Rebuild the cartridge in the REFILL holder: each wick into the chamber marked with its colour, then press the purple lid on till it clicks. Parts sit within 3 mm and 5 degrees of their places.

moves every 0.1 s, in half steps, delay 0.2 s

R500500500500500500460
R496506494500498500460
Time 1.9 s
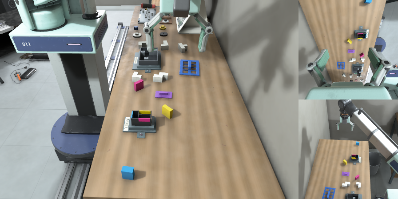C541 R511560356500600500400500505096e495511374

R486518486500496500460
R471536471500484500460
R456556455500464500464
R445568445500444500500
R442572441500428500500
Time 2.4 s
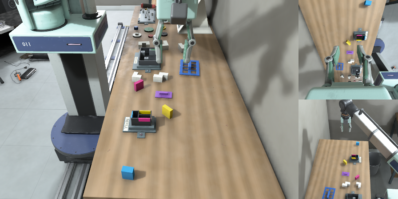C541 R508564353500600500400500498034e492515371

R442572441500418500500
R443572444500414500500
R445574445500412500500
R447576445500412500500
R449578446498412499500
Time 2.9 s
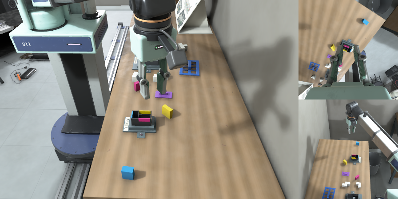C541 R497578342500600500415500447027e482527361

R448580448498412499500
R450584449498414499500
R453590452499414502500
R459596457499428502500
R468600467499446502500
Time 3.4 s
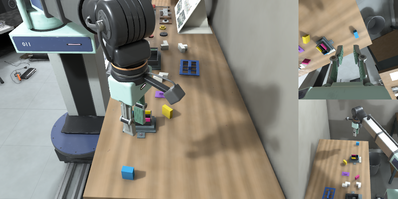C541 R487595331501600500459500409027e473541352

R477590477500468500500
R488574488
R495548496
hold
R500510500
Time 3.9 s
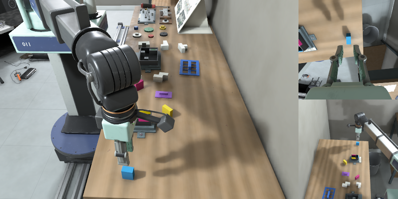C541 R482611327500600500483500402027e469556348

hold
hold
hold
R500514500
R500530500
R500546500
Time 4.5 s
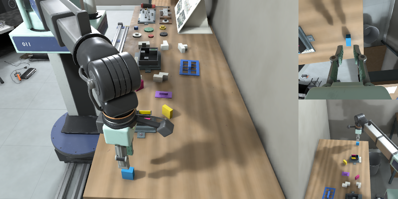C541 R482613327500600500483500402027e469557348

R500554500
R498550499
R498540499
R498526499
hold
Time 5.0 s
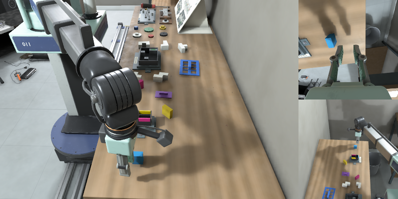C541 R482622326500600500483500402027e469565348

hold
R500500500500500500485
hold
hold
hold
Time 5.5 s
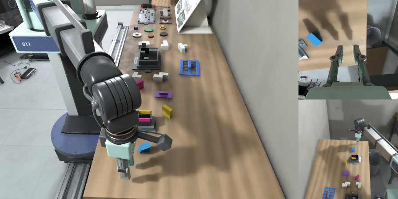C541 R482624326500600500483500402019e469566348

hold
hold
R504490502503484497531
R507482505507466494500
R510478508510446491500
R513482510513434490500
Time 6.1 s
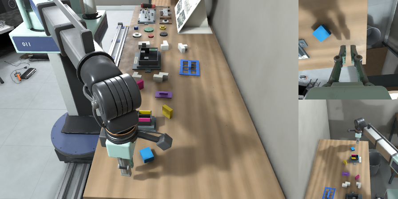C541 R482623327501600502489502401015e469565347

R515488511514428488500
R516494513516426487500
R516498513516424487500
R516500513516424487500
R516500513516424487500
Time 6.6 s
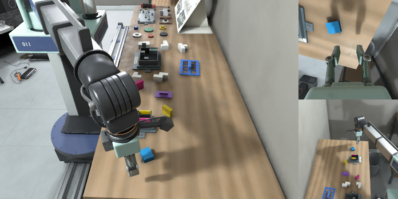C541 R485620329505599513536510407043e470564343

R516500513516424487500
R516500513516424487500
R514500512516422487500
R514498512516422487500
R514498512516424487500
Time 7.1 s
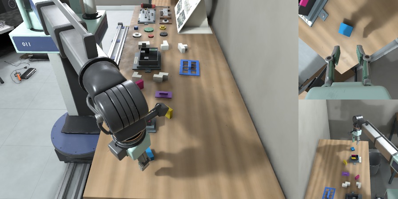C541 R488620332504597526578513439043e474565338

R514498512516424487500
R514500512516424487500
R514500512516424487500
R514500512516424487500
R516500513516424487500
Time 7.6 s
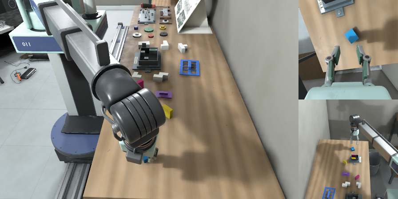C541 R491620334495593536599510488043e481567335

R518502514515426489500
R520508515513438490500
R522514516509454493500
R514512512506474496500
R508508508
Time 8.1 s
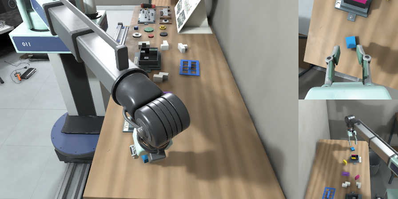C541 R495621337484590540594501534043e490569335

R503504503501496498500
hold
hold
hold
R499512502
R498524506
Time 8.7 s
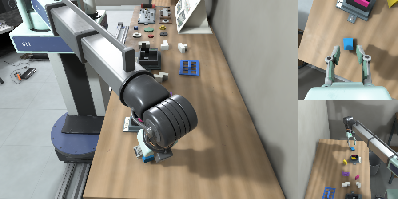C541 R496622338483590540592500539043e491570335

R496534509
R498536510
R498532510
R499528508
hold
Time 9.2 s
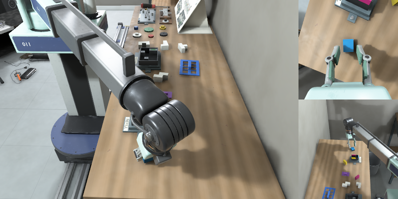C541 R495627339483590540592500539043e491575337

R499510502
hold
R500500500500500500481
hold
hold
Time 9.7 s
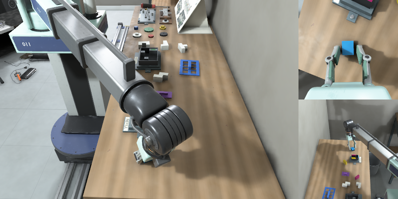C541 R495630340483590540592500539043e491577337

R500500500
hold
hold
hold
hold
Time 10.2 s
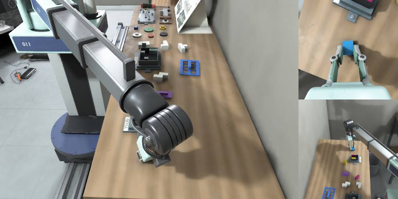C541 R495630340483590540592500539025e491577337

R500484500
R500468500496502500500
R501454498481512503500
R503454499465520507500
R507462499450528510500
R512470498443532511500
